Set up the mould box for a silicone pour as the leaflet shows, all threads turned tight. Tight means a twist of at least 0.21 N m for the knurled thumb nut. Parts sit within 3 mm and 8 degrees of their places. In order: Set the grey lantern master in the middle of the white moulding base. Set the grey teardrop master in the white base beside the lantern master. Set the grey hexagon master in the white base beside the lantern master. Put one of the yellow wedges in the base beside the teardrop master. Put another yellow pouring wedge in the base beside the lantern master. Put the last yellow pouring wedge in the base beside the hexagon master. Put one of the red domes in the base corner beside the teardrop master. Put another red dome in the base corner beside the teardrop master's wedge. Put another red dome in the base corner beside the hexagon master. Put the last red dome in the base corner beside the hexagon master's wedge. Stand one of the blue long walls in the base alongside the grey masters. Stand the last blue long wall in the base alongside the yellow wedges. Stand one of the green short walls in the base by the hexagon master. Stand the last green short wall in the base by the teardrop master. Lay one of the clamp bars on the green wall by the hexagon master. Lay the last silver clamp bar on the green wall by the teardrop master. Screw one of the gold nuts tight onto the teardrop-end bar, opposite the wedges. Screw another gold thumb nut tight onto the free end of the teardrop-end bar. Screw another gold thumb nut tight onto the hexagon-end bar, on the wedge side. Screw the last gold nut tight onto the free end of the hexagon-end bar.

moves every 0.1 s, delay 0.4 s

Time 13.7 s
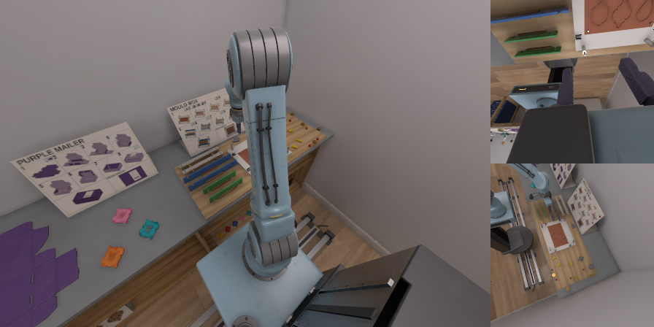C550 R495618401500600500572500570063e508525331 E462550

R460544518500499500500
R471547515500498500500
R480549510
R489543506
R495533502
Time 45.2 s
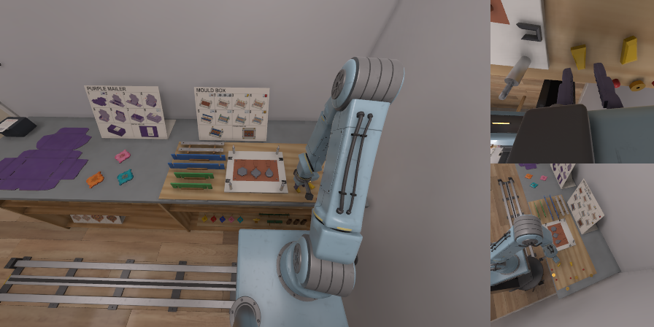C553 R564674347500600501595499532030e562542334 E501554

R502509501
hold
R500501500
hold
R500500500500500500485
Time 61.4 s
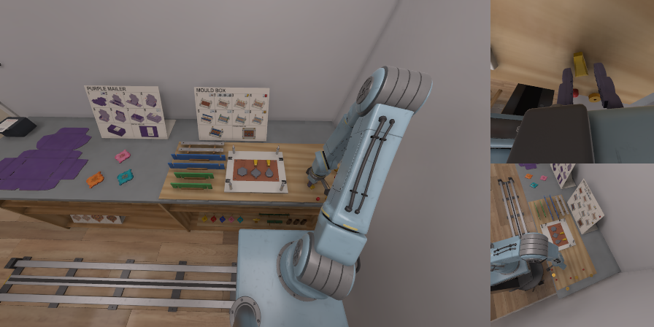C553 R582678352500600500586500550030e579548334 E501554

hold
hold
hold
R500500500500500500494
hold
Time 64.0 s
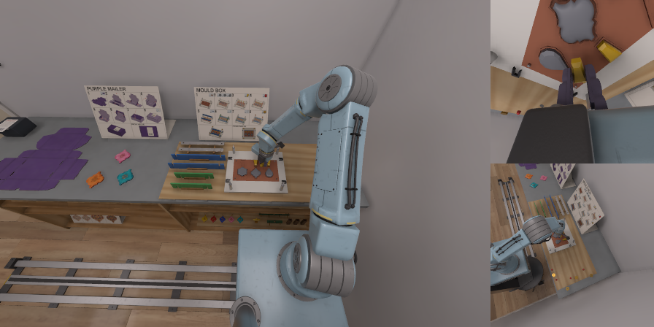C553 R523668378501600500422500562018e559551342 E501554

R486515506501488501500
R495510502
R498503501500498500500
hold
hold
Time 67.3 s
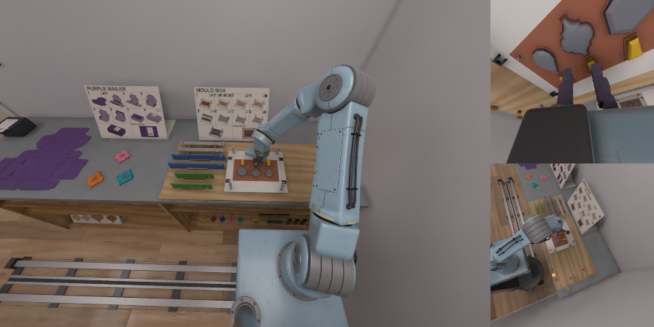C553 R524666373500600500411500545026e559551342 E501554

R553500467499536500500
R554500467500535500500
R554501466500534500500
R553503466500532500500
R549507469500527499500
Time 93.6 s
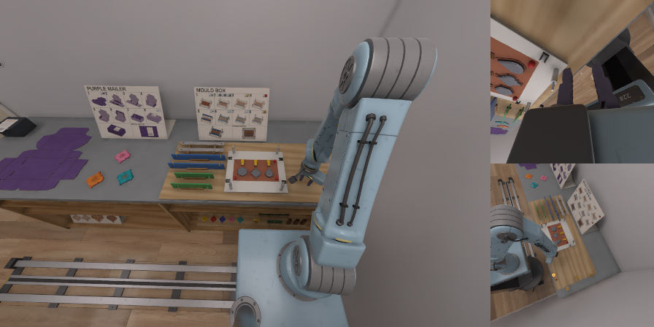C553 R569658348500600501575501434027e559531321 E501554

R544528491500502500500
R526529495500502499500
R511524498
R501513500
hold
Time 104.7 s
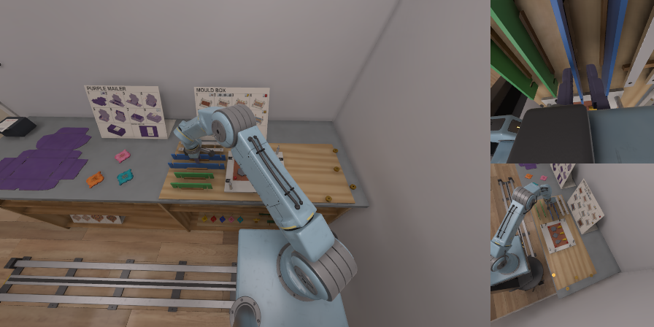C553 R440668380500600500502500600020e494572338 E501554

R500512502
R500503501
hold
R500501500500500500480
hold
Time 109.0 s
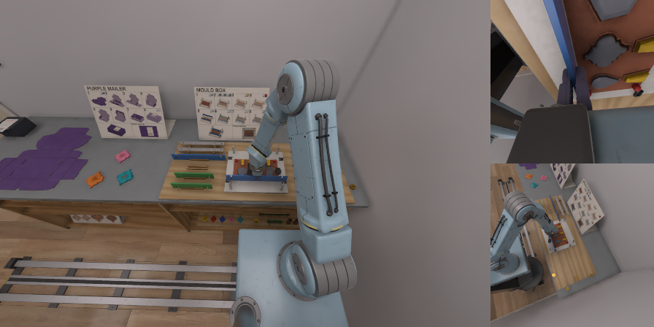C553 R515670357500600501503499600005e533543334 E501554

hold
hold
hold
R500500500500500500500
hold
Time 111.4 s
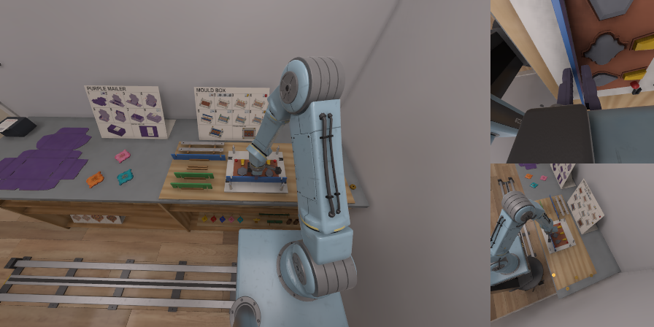C553 R515668357499600501503499600013e534541333 E501554

R450497546
R452500545
R452503545500500501500
R454507543
R460511538
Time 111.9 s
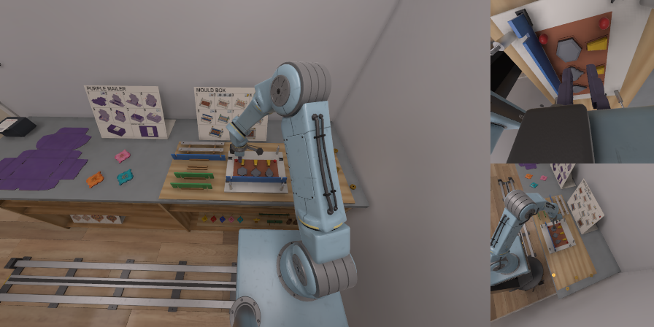C553 R493658377500600501503499600020e530544335 E501554

R473515526
R486517514
R496513505
R499508502
hold
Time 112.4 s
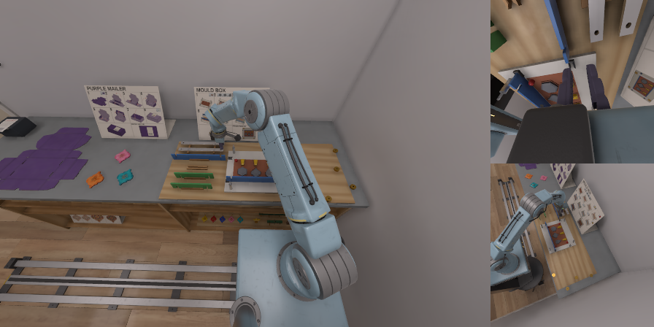C553 R471660398500600500502500600020e516564346 E501554

R500501500
hold
hold
hold
R491500498
R479501495
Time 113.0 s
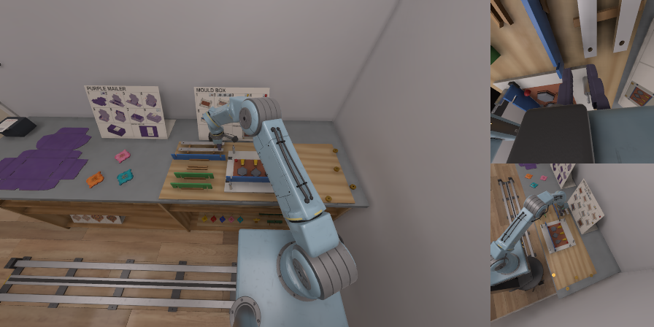C553 R467666402499600500502500600020e512572349 E501554

R465502491
R457502489
R453503488
R455505489
R466505492
R478506495
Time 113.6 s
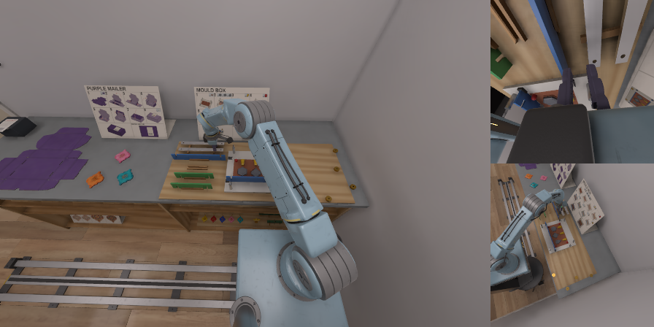C553 R461666400499600500502500600020e507574347 E501554

R489508497500500500500
R496511499
R500515501
R500518502
R500512501
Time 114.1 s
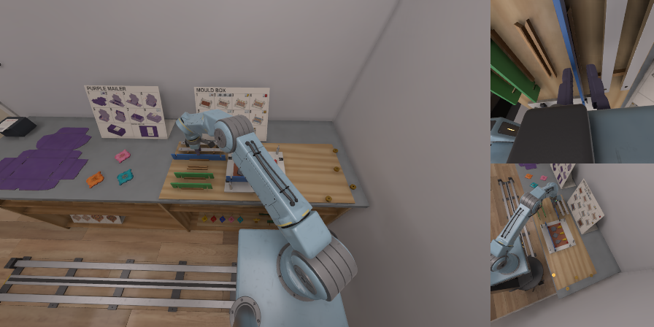C553 R438668394500600500502500600020e493584344 E501554

R500504500
hold
R500500501500500500480
hold
R500500500
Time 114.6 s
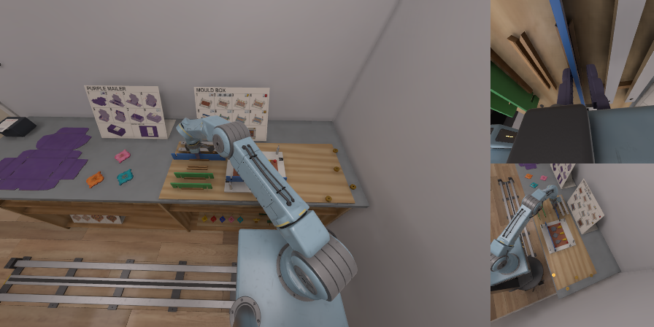C553 R437676394500600500502500600020e492590344 E501554

hold
hold
hold
hold
hold
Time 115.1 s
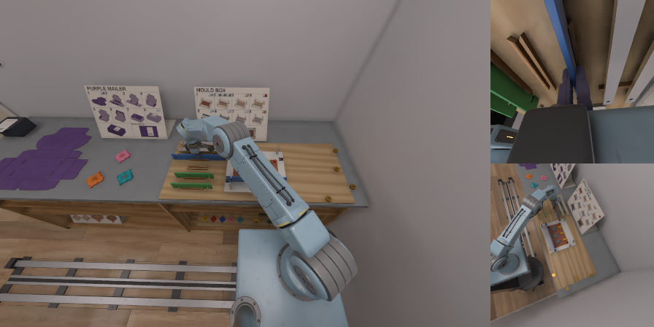C553 R437676395500600500502500600006e492590344 E501554

R500492500
R502483500
R510473500
R522470500
R542473500
R557482499
R566489499
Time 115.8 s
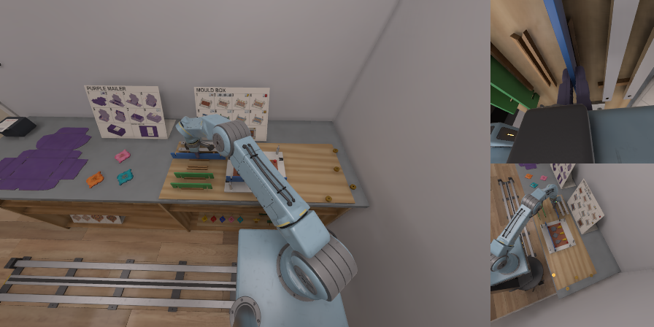C553 R437672395500600500502500600005e492587344 E501554

R566495499
R566499499
R566500499
R567500499
R568502499
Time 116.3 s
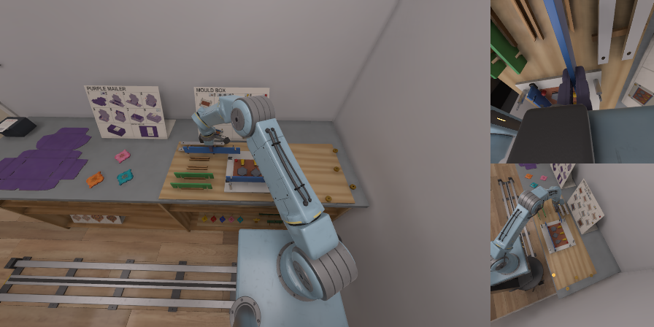C553 R461661394499600501502499600005e509566344 E501554

R562506499
R556510499
R537514500
R520516500
R507512500
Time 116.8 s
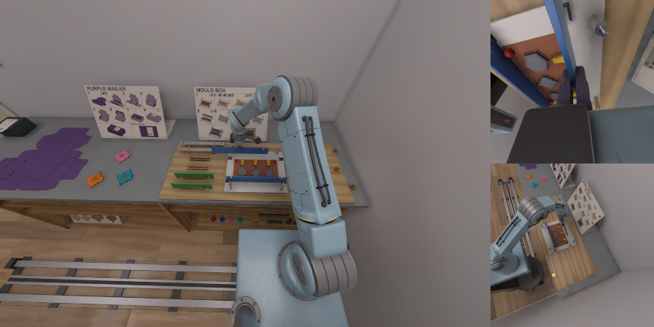C553 R498661394500600501502499600005e532555344 E501554

R502506500
R500503500
hold
hold
hold
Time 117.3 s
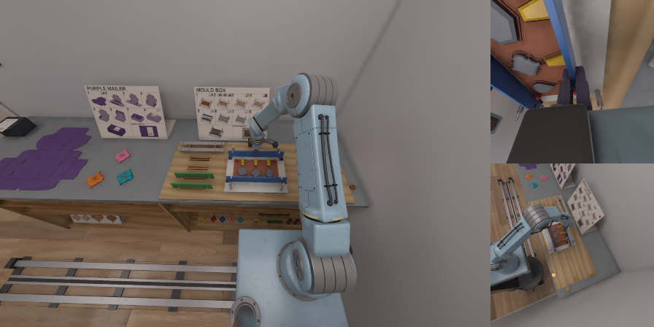C553 R516668394500600500502500600005e542555346 E501554

R500501500
R500503500
R500505500
R500506500
R500505500
R500505500
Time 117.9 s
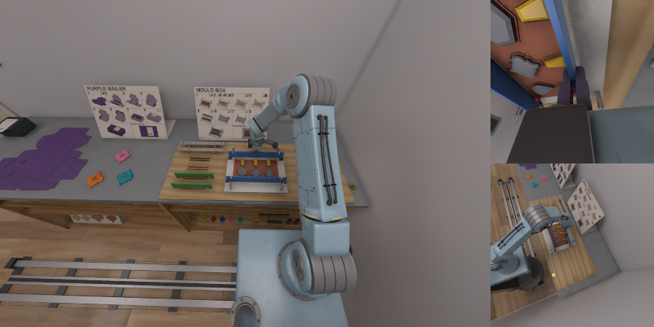C553 R516669394500600500502500600005e542556347 E501554

R500506500
R500505500
hold
hold
R500502500500500500510
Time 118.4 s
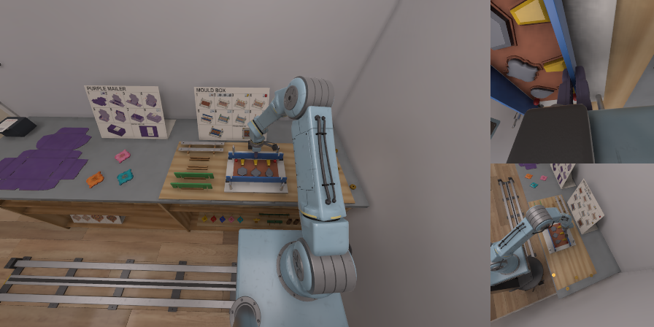C553 R516672394500600500502500600005e542558348 E501554

R500502500500500500507
hold
hold
hold
hold
R500488499
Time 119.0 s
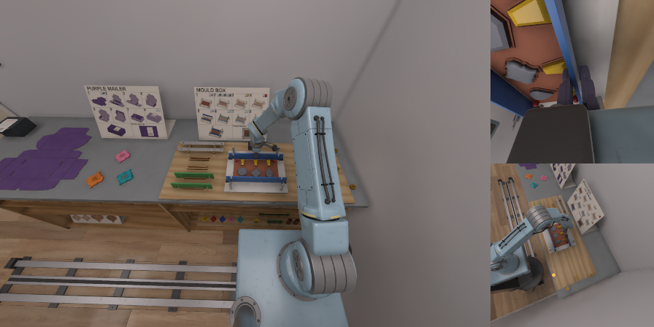C553 R516673394500600500502500600014e541559349 E501554

R498476498
R488469494
R474470491500500500507
R456477486
R443486481
R438494478
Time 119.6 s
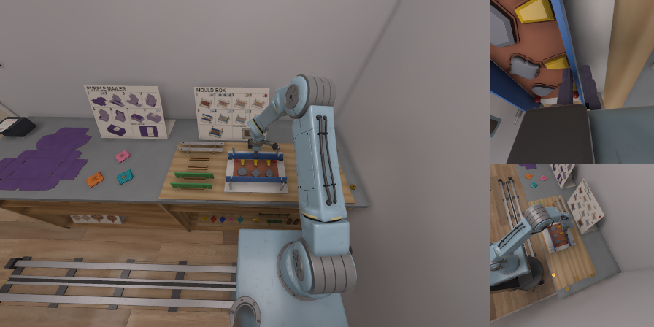C553 R516670394500600500502500600013e542555346 E501554

R437498478
R436500478
R436503479
R442507480
R449511482
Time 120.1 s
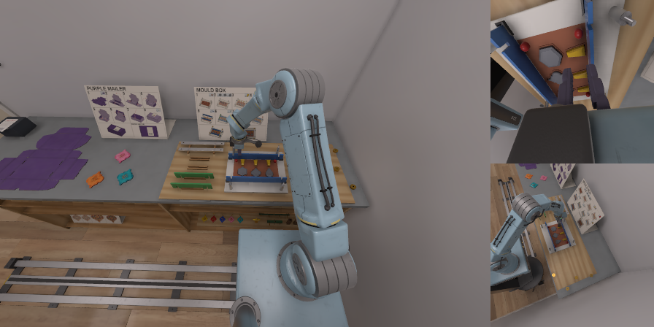C553 R491658385500600501503499600020e528549339 E501554

R464515487
R482516494
R494513499
R498507500
R500503500
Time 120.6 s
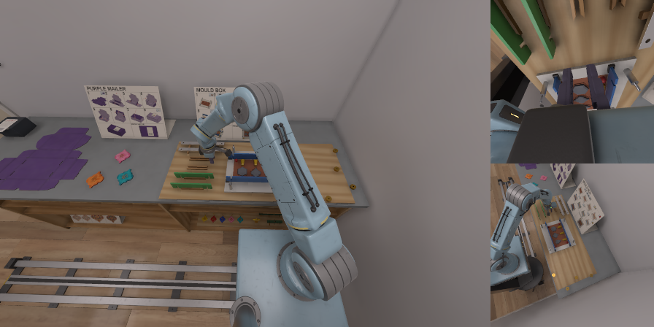C553 R458660373500600500502500600020e507555335 E501554

hold
R501501500
hold
R500500500
hold
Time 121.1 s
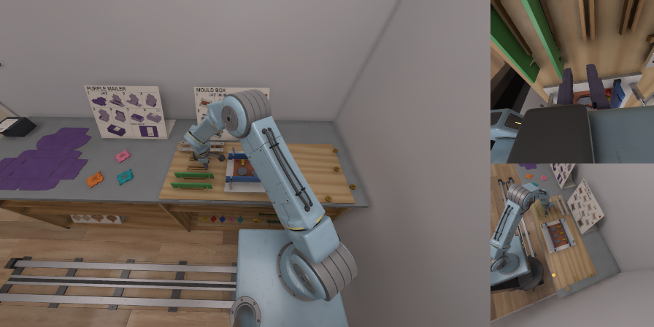C553 R453666372500600500503500600020e502560336 E501554

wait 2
R492500496
R482501492
R470503487
R465504485
R469505486
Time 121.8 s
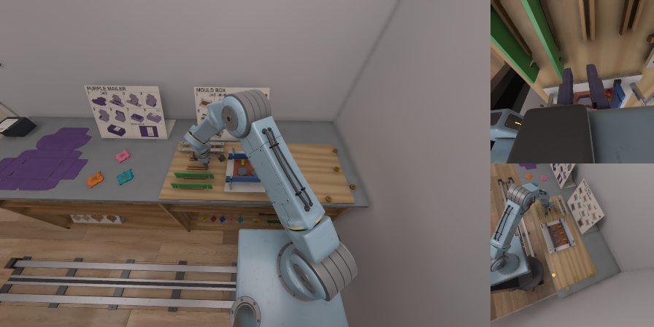C553 R454666372500600501503500600020e502560336 E501554

R479506490
R490509495
R496511498
R499515501
R500517502
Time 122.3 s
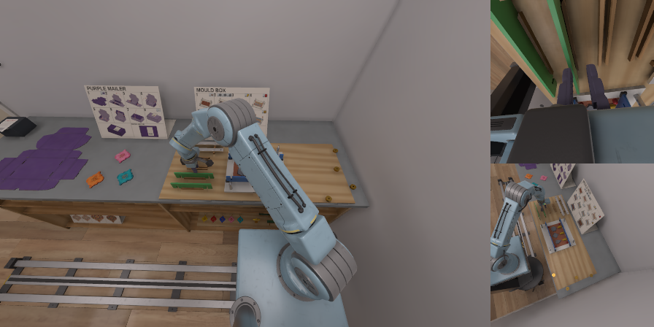C553 R439667365500600500502500600020e493564332 E501554

R500512502
hold
R500500500
R500500500500500500480
hold
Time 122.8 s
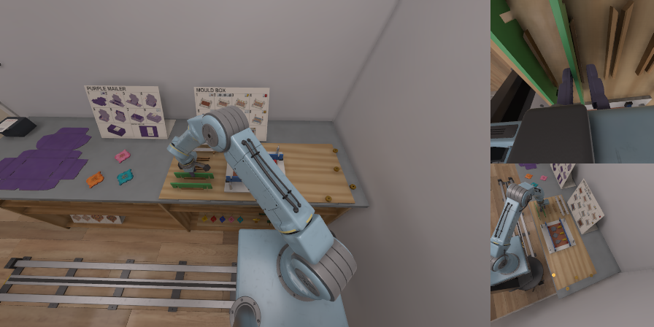C553 R436674364500600500502500600020e489570333 E501554

hold
hold
hold
hold
hold
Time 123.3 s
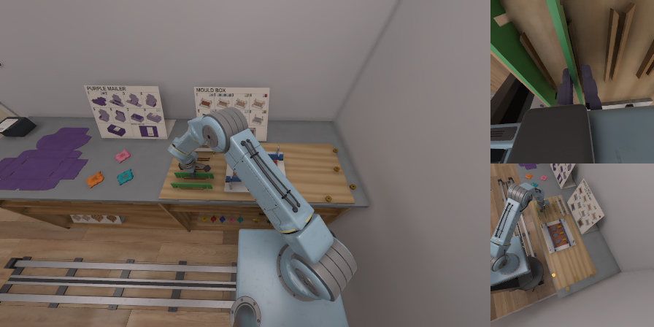C553 R436675365500600500503500600014e489570333 E501554

hold
R500493499
R501483500500501500500
R503472501500509500500
R507464502500519500500
R520460505500531500500
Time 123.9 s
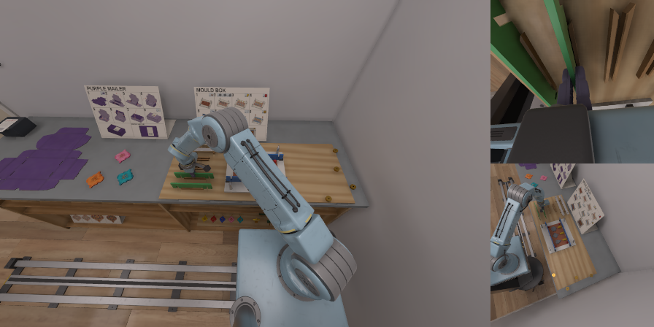C553 R436675365500600501502499600005e489570333 E501554

R536460509499541500500
R547472513499546500500
R553486514499548500500
R557496514500549500500
R558500515500547499500
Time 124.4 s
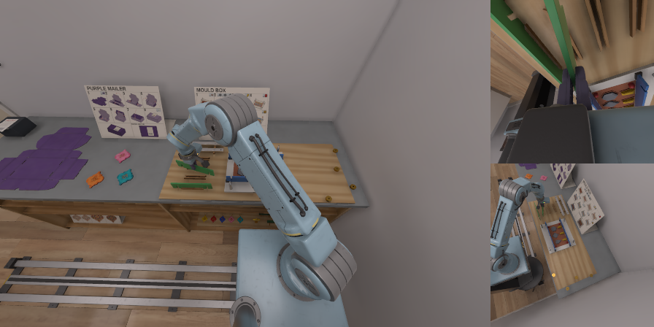C553 R443657366499600501538500592005e494559329 E501554

R555505514500542499500
R548510512500534500500
R532514508500523500500
R516515505500513500500
R504512502
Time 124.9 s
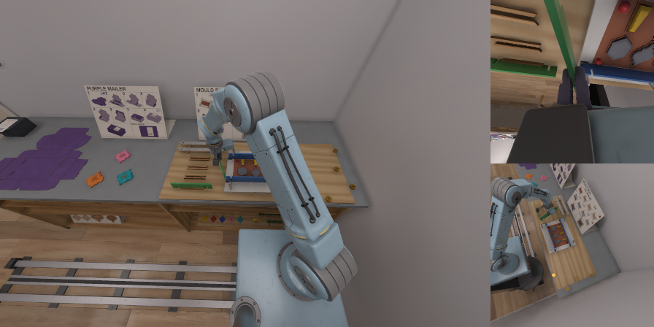C553 R469652373499600500594501535005e506546325 E501554

R502507500500501500500
hold
R500501500
hold
hold
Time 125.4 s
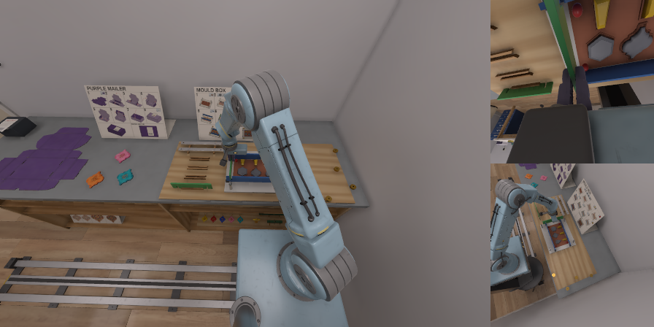C553 R484658377499600501600501497005e509547328 E501554

hold
R499501500
R499503500
R500505500
R500505499
R500505499
R500506500
R500506500
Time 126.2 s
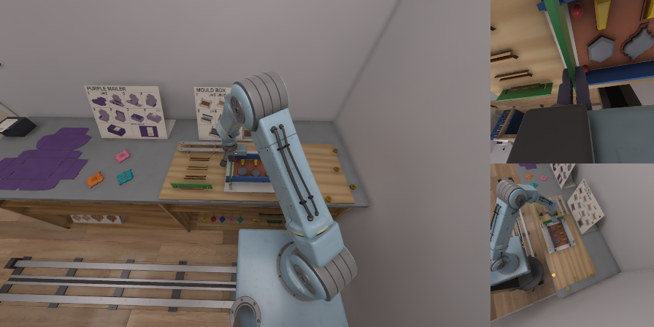C553 R484660377499600501600501497005e509548329 E501554

R500506500
R500505500
R500505500
R500505500
R500506500
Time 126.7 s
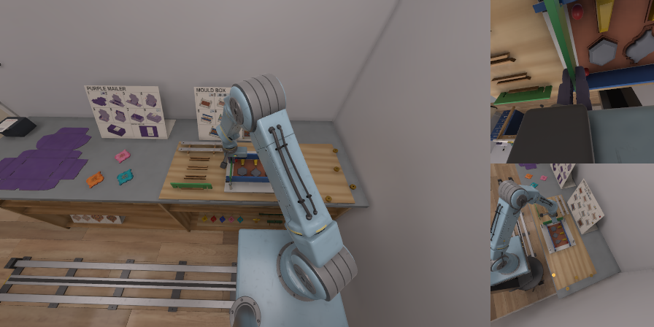C553 R484663377499600501600501497005e508549331 E501554

R500506500
R500506500
R500506500
R500505500
R500505500
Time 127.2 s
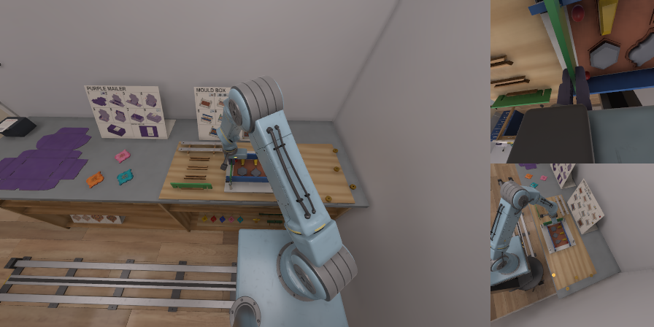C553 R484666377499600501600501497005e508551332 E501554

R500505500
R500506500
R500506500
R500506500
R500504500
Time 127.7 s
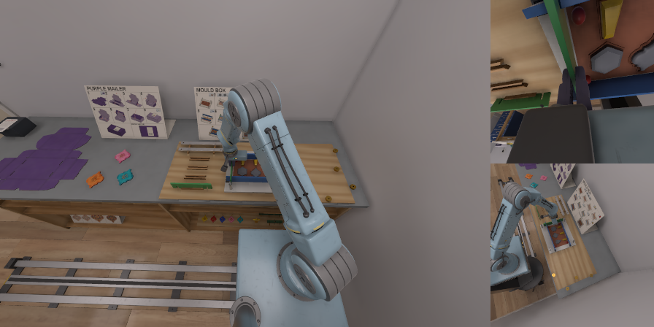C553 R484669377499600501600501497005e507553333 E501554

R500502500
R500502500
hold
hold
R500500500
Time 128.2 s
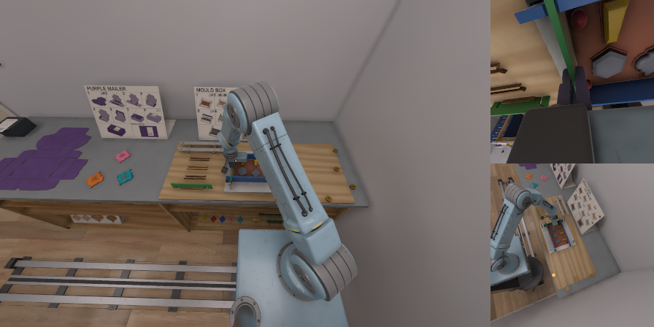C553 R484672377499600500600501497005e506555335 E501554

hold
hold
hold
R500500500500500500510
R500500500500500500507
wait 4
R499490500
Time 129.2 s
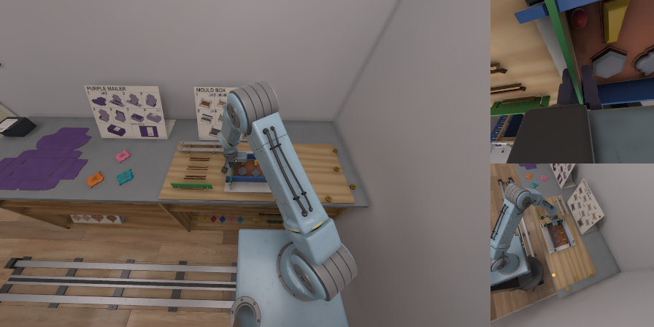C553 R484672377499600500600501497013e506555335 E501554

R497479499500497499500
R489472493500484500500
R480474487500469500507
R473483482500457500500
R466491478500449500500
R465497477500447500500
R464499477500446500500
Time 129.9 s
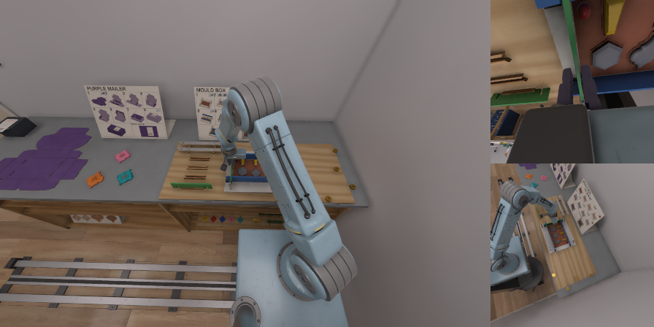C553 R483666377500600501600500502013e507550331 E501554

R466503478500450500500
R467506479500456500500
R476511484500468500500
R485514490500480500500
R495512496500492500500
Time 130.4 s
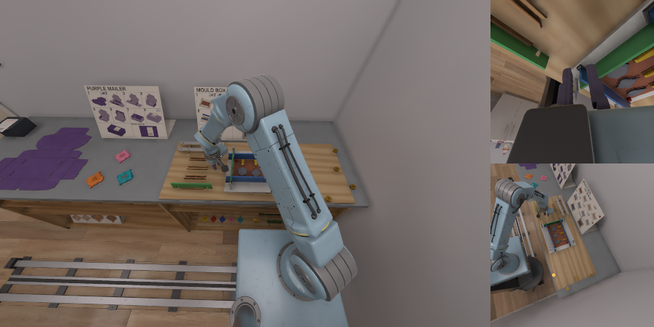C553 R466660365500600500561500579020e506548328 E501554

R498507499
R500503500
R500502500
hold
hold
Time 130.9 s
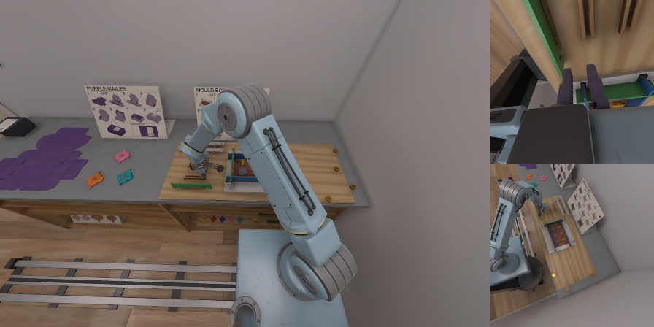C553 R453665357500600500502500600020e501554330 E501554

hold
R492500496
R482501492
R471502487
R466504485
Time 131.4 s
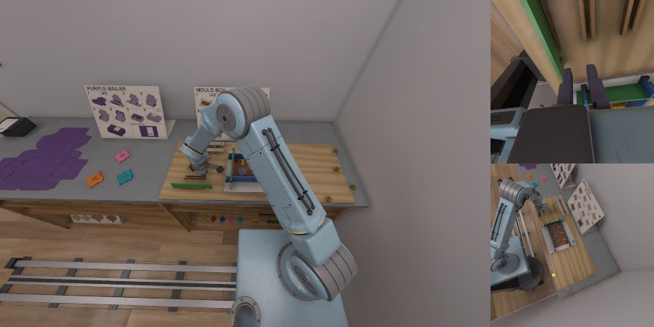C553 R453666357500600500503500600020e501554330 E501554

R470506486
R478507490
R489508496
R496511499
R500515501
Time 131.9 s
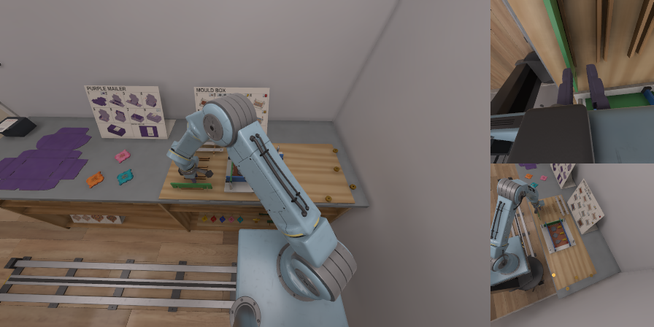C553 R440667351500600500503500600020e493557327 E501554

R501517501
R500512501
R500504501
hold
R500500500500500500480
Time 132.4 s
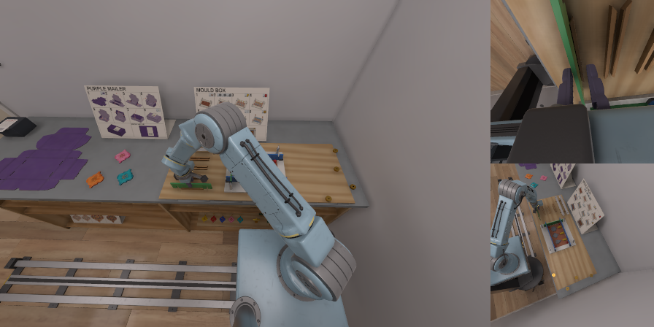C553 R436672349500600500503500600020e488563327 E501554

hold
hold
hold
hold
hold
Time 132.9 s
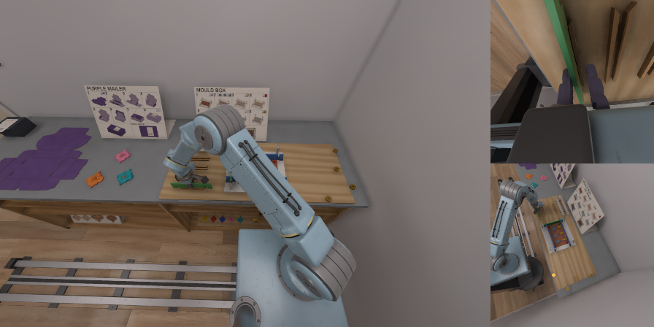C553 R436676350500600500503500600020e487565327 E501554

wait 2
R500492500
R501483500
R504471501500504500500
R510463503500509500500
R526459506500514500500
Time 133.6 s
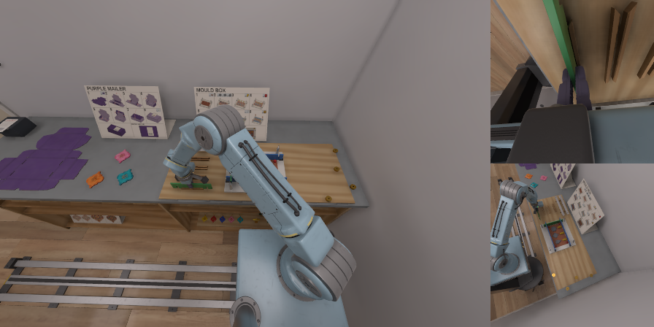C553 R436676350500600500503500600005e487565327 E501554

R542461510500519500500
R554472513500522500500
R559485514499523500500
R563493515499525500500
R563497515500527500500
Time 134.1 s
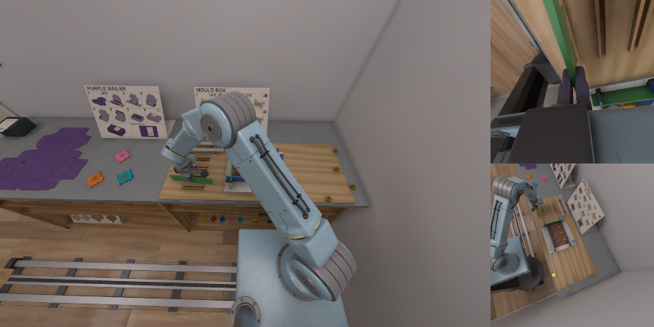C553 R442660351500600500515500599005e495553324 E501554

R562500514500527499500
R562501515500527499500
R563500515500527500500
R563500514500527500500
R562500514500526500500
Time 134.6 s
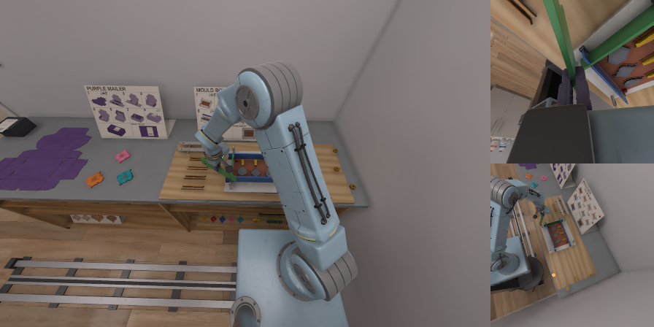C553 R474651359499600500558500581005e513539322 E501554

R561500515499525500500
R562500515499524500500
R564503515500523499500
R559507514500520499500
R552510512500516500500
